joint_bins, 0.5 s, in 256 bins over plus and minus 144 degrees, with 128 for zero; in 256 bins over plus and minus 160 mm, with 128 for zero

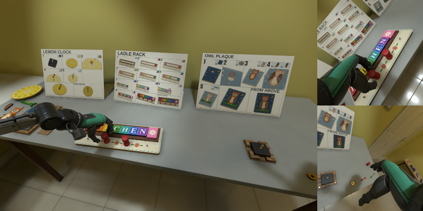R joints 115 90 -85 126 -114 101 -106, 421 -411 270, -1 0 -100, 69 -72 -1, 96, tips 15 -12 123, 21 106 124, 4 106 125, -13 107 122, -28 104 102. L joints 73 94 -84 124 70 -37 14, 436 322 58, 2 3 -100, -92 40 -1, 40, tips 15 -19 124, 23 -74 125, 6 -74 125, -10 -40 63, -22 -40 57. Torso joints 232. Base. Head 11 32. Camera 149 18 494, 75 17 -63, 20 -98 -3

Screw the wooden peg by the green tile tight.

128 128 128 128 128 128 128 255 128 128 128 128 128 128 128 128 128 128 128 128 128 128 128 132 119 124 134 102 96 188 74 128 117 127 128 132 128 128 132 127 128 128 129 129 129 128 128 128 128 128 128 128
